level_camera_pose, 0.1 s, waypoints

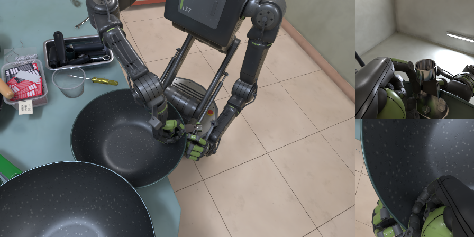R 118 669 359, 86 50 -1, -49 84 -23, 0, tips 17 36 106, 19 55 108, 7 44 67, -10 42 60, -22 40 54. L 118 666 355, -89 -46 0, -34 66 66, 0, tips 11 -38 106, 25 -54 108, 7 -44 74, -10 -40 67, -22 -41 60. Camera 750, 13 83 54, 99 -16 0
R529667340586550499451584477000t500500500i500500500m500500500r500500500l500500500 L529666339411454500466566566000t500500500i500500500m500500500r500500500l500500500

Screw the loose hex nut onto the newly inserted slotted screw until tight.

R530667340587550499451584477000t500502499i500497499l501500501 L529666339411454501467566567000t497503500i502497500m500501499r500500499
